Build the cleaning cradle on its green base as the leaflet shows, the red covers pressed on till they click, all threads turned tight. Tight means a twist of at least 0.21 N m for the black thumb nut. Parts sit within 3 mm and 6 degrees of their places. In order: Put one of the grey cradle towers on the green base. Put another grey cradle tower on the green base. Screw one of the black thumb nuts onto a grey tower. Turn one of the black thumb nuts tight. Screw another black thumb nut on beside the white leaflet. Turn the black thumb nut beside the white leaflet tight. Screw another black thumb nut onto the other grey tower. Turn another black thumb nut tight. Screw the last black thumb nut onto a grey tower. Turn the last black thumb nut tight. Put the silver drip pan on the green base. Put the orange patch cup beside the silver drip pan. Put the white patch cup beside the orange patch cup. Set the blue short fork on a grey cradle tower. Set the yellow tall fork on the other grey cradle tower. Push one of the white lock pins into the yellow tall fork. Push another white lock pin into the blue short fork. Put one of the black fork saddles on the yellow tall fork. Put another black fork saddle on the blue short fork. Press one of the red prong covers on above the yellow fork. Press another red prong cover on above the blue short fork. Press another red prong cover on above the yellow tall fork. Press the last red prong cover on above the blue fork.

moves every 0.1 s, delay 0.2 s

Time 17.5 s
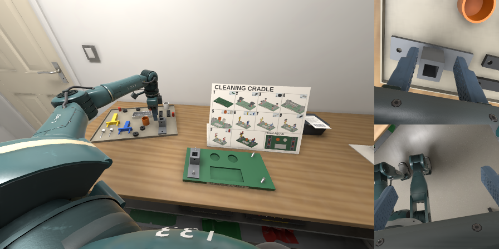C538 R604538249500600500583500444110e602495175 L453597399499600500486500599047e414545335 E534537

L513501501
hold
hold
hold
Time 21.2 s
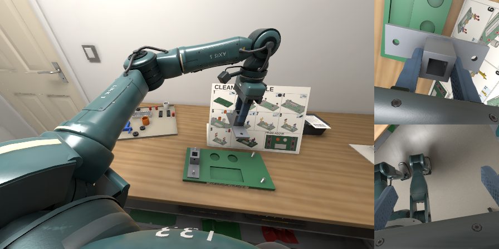C538 R604538249500600500583500444110e602495175 L544560342500600500505500600036e471521340 E534537

L534545477500502499500
L522552484500502499500
L513551491500502500500
L506542496
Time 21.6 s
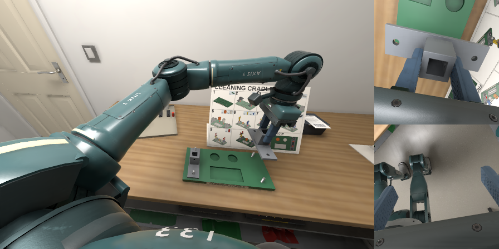C538 R604538249500600500583500444110e602495175 L562573330499600500508500600036e488527334 E534537

L502531498500501500500
L500516499
hold
hold
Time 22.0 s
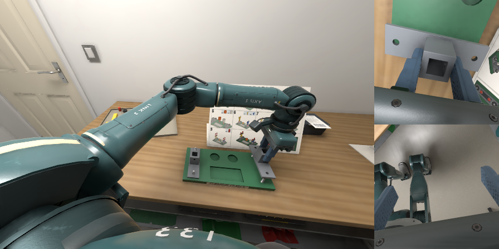C538 R604538249500600500583500444110e602495175 L566591327499600500510500599036e491536333 E534537

hold
L500501500
L500503500500501499500
L500505500
L500506500
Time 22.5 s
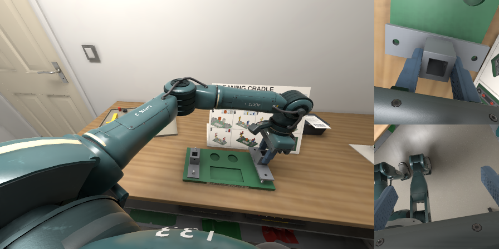C538 R604538249500600500583500444110e602495175 L566593327500600500511500599036e491536333 E534537

L500506499
L500506499
L500506500
L500506500
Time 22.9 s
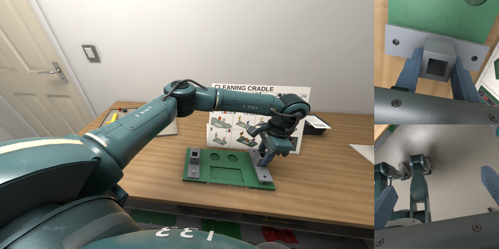C538 R604538249500600500583500444110e602495175 L566596326500600500512500599036e491538334 E534537

L500505500
L500505500
L500505500
L500506500
